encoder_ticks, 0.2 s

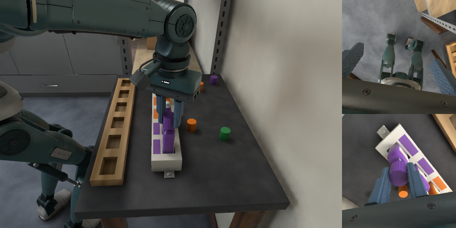R joints 75 136 -89 114 -84 77 -32, 111 -586 125, -1 1 -100, -17 99 1, 27. L joints 151 25 -120 86 -37 97 -130, 398 124 439, 0 0 -100, 0 -100 0, 110. Torso joints 371. Base. Camera -197 -791 420, 67 44 -60, 56 -83 3
2901,3594,1031,3350,1093,2925,1685,27,3766,2329,685,3032,1622,3153,571,110,371,0,0,2048

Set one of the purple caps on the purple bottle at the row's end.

2889,3598,1033,3354,1096,2909,1996,19,3766,2329,685,3032,1622,3153,571,110,371,0,0,2048
